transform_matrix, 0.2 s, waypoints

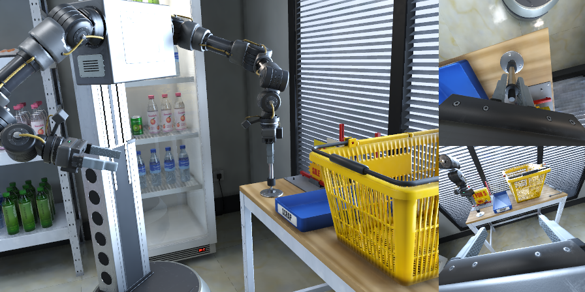R 371 -446 273, 73 61 -30, 64 -77 2, 110. L 538 139 128, 0 0 -100, -30 95 0, 21. Base. Camera 1030 -1081 505, -48 84 -24, 87 48 -6
right matrix: 0.221 0.643 0.733 0.371 0.207 -0.766 0.609 -0.446 0.953 0.017 -0.302 0.273; gripper: 0.110
left matrix: -0.954 -0.301 0.003 0.538 -0.301 0.954 -0.001 0.139 -0.003 -0.002 -1.000 0.128; gripper: 0.021
base: 0.000 0.000 0.000

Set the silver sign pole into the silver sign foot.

right matrix: 0.221 0.643 0.733 0.371 0.207 -0.766 0.609 -0.447 0.953 0.017 -0.302 0.273
left matrix: -0.954 -0.300 0.003 0.538 -0.300 0.954 -0.001 0.139 -0.003 -0.002 -1.000 0.120; gripper: 0.001
